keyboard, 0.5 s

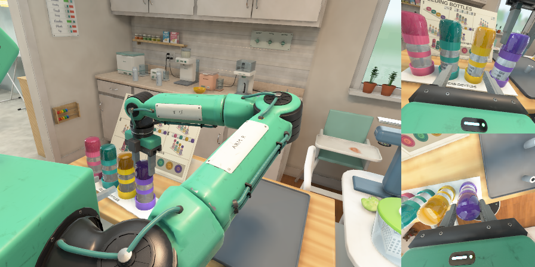R -155 431 645, 0 100 0, 83 0 -56, 55. L -295 510 649, 55 10 83, 83 1 -55, 77. Base. Camera 585, 3 42 91, 100 -6 0

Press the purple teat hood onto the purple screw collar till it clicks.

R> f11 s1 x10
